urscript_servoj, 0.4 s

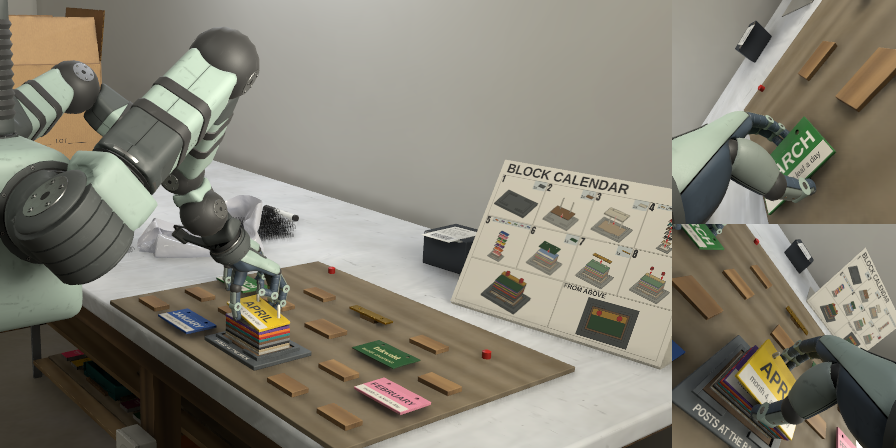R joints 130 -10 49 114 53 14 30, 460 4 73, 3 -2 -100, 100 -3 3, 54, tips 13 3 104, 20 69 105, 5 70 105, -8 35 49. L joints 116 33 31 92 25 12 -34, 602 260 23, 1 1 -100, -100 1 -1, 55, tips 13 -5 104, 20 -72 105, 5 -73 105, -8 -34 54. Torso joints 657. Base. Camera -303 -1130 566, 61 75 -25, 78 -62 4
servoj([2.2652, -0.1723, 0.8521, 1.9940, 0.9172, 0.2417, 0.5197]) # right
rq_move(84) # right
set_thumb([0.013, 0.003, 0.104]) # right
set_index([0.020, 0.069, 0.105]) # right
set_middle([0.005, 0.070, 0.105]) # right
set_ring([-0.008, 0.035, 0.049]) # right
servoj([2.0259, 0.5822, 0.5403, 1.6053, 0.4295, 0.2068, -0.5888]) # left
rq_move(82) # left
set_thumb([0.013, -0.005, 0.104]) # left
set_index([0.020, -0.072, 0.105]) # left
set_middle([0.005, -0.073, 0.105]) # left
set_ring([-0.008, -0.034, 0.054]) # left
set_torso([0.657])
set_base([0.000, 0.000, 0.0000])

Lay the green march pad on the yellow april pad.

servoj([2.2408, -0.1914, 0.8410, 1.9842, 0.9166, 0.2605, 0.5327]) # right
rq_move(77) # right
set_thumb([0.013, 0.002, 0.105]) # right
set_index([0.020, 0.070, 0.105]) # right
set_middle([0.005, 0.071, 0.105]) # right
rq_move(130) # left
set_thumb([0.013, -0.013, 0.104]) # left
set_index([0.020, -0.069, 0.105]) # left
set_middle([0.005, -0.070, 0.105]) # left
set_ring([-0.008, -0.034, 0.051]) # left
set_base([0.000, 0.000, -0.0001])
